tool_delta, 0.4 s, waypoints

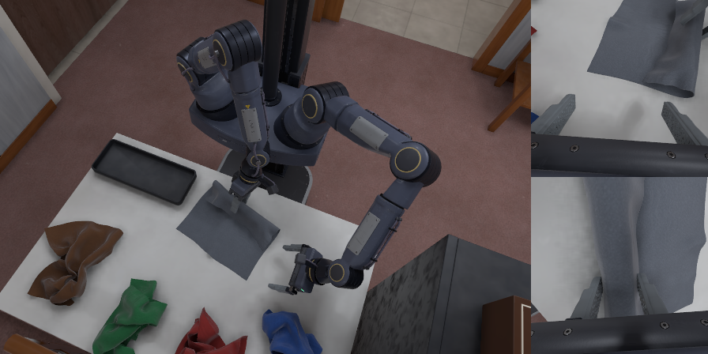R -33 1109 490, -24 92 -32, -55 -40 -73, 43. L 93 1084 285, -66 71 26, 36 0 93, 110. Base. Camera 1940, 4 88 47, 100 -5 0

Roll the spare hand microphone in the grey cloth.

R500504499519500500490 L500500500 B500500500
